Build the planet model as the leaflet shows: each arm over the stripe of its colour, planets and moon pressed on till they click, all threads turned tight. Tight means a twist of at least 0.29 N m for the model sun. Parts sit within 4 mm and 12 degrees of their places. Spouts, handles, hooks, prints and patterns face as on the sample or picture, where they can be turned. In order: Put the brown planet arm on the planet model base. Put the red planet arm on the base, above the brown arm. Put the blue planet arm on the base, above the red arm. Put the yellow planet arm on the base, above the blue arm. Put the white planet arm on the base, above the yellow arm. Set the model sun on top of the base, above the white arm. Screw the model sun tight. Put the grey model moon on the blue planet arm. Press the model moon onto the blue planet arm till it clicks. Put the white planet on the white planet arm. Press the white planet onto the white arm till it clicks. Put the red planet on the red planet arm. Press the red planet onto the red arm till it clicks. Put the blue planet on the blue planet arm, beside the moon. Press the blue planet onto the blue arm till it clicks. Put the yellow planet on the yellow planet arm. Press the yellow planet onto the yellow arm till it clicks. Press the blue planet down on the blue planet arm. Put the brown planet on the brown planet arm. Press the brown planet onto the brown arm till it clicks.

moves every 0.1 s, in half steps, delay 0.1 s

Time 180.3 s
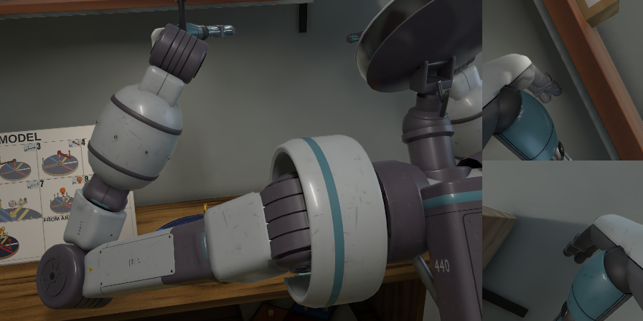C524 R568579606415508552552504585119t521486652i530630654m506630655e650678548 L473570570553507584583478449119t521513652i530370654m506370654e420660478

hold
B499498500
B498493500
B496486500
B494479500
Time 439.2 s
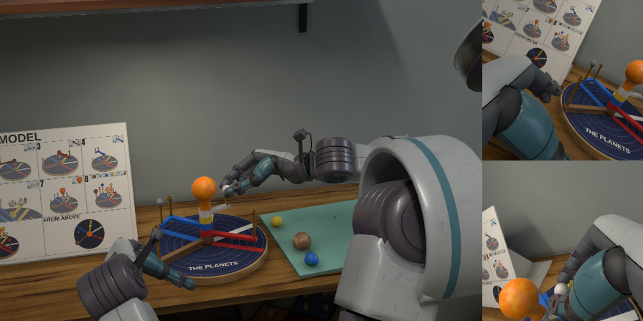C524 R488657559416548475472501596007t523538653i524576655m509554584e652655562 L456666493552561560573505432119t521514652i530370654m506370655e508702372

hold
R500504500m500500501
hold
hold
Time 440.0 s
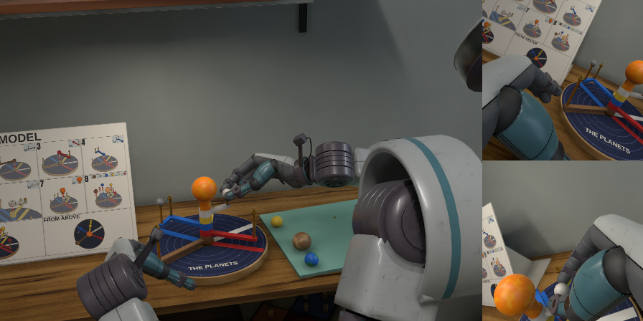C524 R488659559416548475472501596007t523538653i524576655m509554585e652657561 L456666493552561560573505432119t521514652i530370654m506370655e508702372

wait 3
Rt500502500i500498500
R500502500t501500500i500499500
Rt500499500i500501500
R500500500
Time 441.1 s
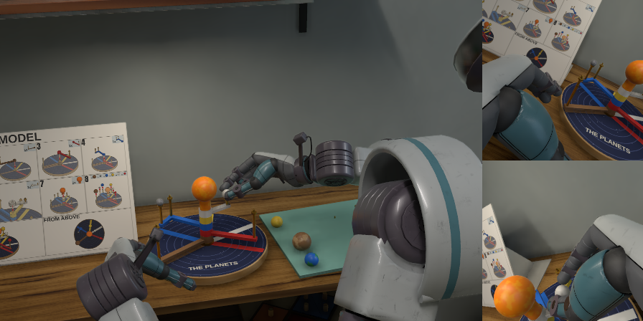C524 R488659559416548475472501596009t524536653i524577655m509554585e653656562 L456666493552561560573505432119t521514652i530370654m506370655e508702372

Ri499504500
R500500500t498500500m500501504
Rt498503500i500497500m499500506
Rt499506500i501494500
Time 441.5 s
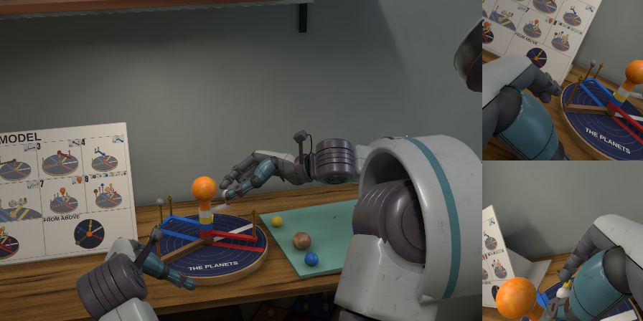C524 R488658559416548475472501596015t522533653i523583655m509554588e653656562 L456666493552561560573505432119t521514652i530370654m506370655e508702372

Rt500506500m500500503
Rt500505500i501494500
Rt500502500i500498500
Rt500509498i501491498m500500499
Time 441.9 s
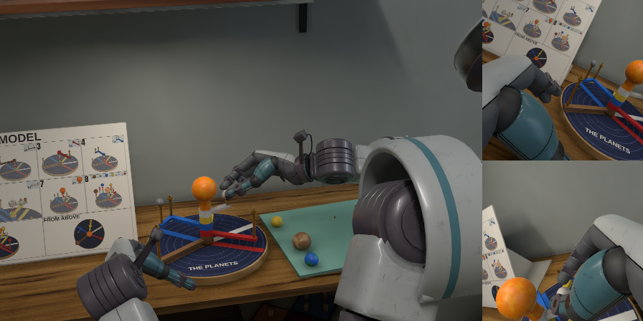C524 R488657559416548475472501596006t522539653i524576655m509554593e653656562 L456666493552561560573505432119t521514652i530370654m506370655e508702372

Rt502518494i503483494m500499496
R500504500t502522492i504479492
R499508502t500512496i501491497m500500496
R499516502t499503499i500498499m500500496
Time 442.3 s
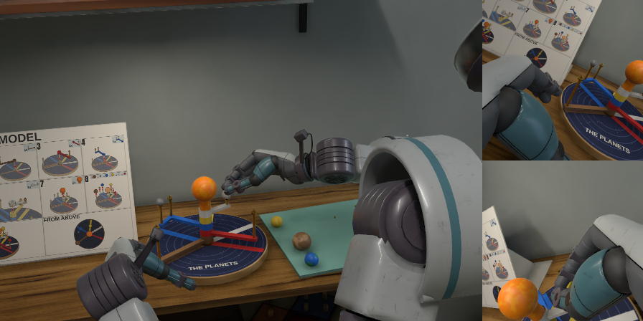C524 R488657559416547475472501596000t524549651i526565652m509554590e653656562 L456666493552561560573505432119t521514652i530370654m506370655e508702372

R499520502t498498501i499503501m500500496
R499524502t498497501i499503501m500500496
R499526502m500501498
Rm500501500
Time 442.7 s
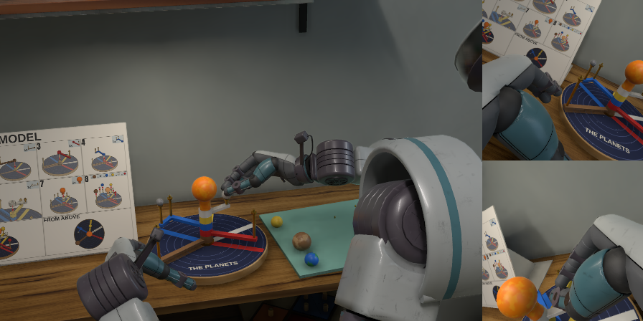C524 R488658559415547475472500596000t525545652i525570654m509554585e653657561 L456666493552561560573505432119t521514652i530370654m506370655e508702372

R496518500t497504499
hold
hold
R494506499t497504499i500497499
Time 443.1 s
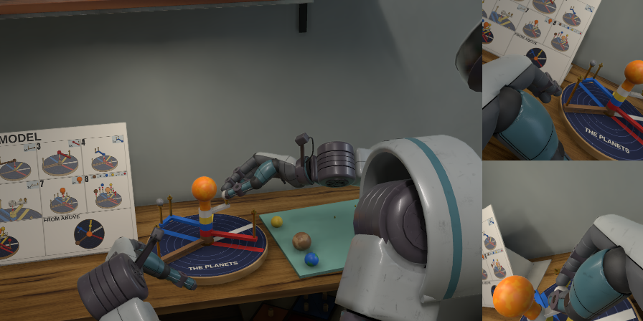C524 R488659559415547475472501596001t525542653i525572654m509555584e653658561 L456666493552561560573505432119t521514652i530370654m506370655e508702372

R494498499t499501500i500499500
R495498497t501500500i500501500
Rt501500500e498494504
R498502499t501499500i500501500
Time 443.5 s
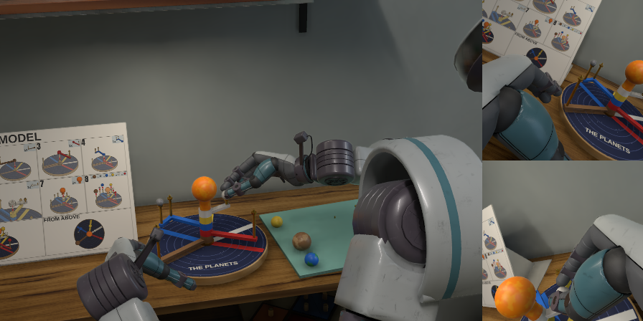C524 R488658559416548475472501596002t524541653i524573655m509555584e653657561 L456666493552561560573505432119t521514652i530370654m506370655e508702372

R504498502i500501500
R520480504t500496500i500503500
R545460506t499493500i499508500m500500502e542474512
R572452501t498491500i498510500m500499504e567468512
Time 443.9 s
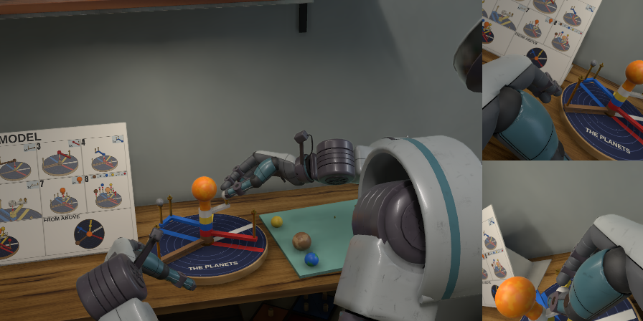C524 R489657559416548475472501596005t525540653i525575655m509555584e654656562 L456666493552561560573505432119t521514652i530370654m506370655e508702372

R592458494t497493500i498508500m500499506e587470507
R604470489e601478499
R606480485500498500500m500500503e608484491
R609490485i500501500m500501502e612486484
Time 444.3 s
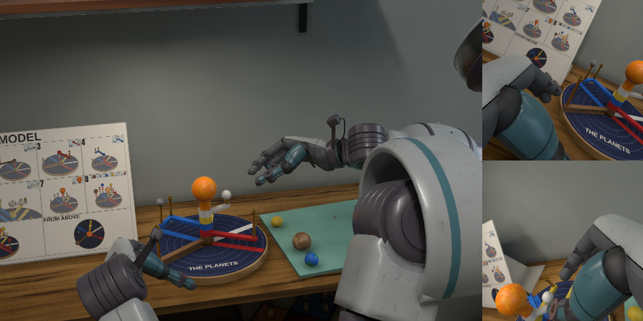C524 R508648559416548475472501596018t522531653i523585655m509554590e671650563 L456666493552560560573505432119t521514652i530370654m506370655e508702372

R610498483e615486477
R610504483e619488467
R608508482m500500501e618486460
R608514482498496499500e621486450
